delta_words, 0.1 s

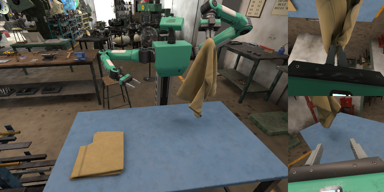R -67 510 956, 85 26 -46, -47 0 -88, 71. L 371 175 849, -4 77 -64, 100 0 -6, 7. Base. Camera 1564, -1 54 84, 100 1 0

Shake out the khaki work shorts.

R right 0 L up 1 tipaway 0 close 1 B500500500
